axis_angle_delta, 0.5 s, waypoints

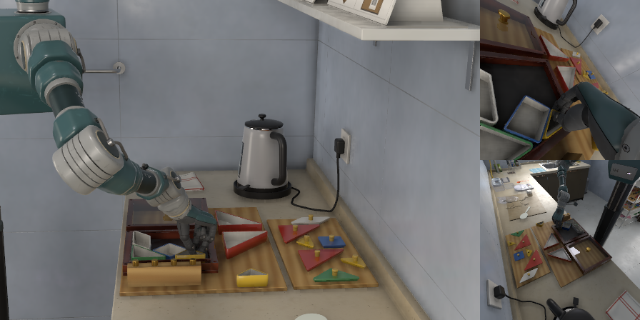R 370 -195 45, 5 2 -100, 90 44 6, 0, tips 14 41 123, 24 51 125, 6 53 124, -10 42 56, -22 42 51. Base. Camera -150 -1790 744, 35 90 -27, 93 -36 2

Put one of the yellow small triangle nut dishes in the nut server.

position: -0.1 0.0 -0.3; thumb: 0.4 2.3 -1.0; index: -0.4 -1.3 -0.6; middle: -0.1 -1.2 -0.6; ring: 0.0 0.0 0.0; little: 0.1 0.0 0.0
base: 0.0 0.0 0.0
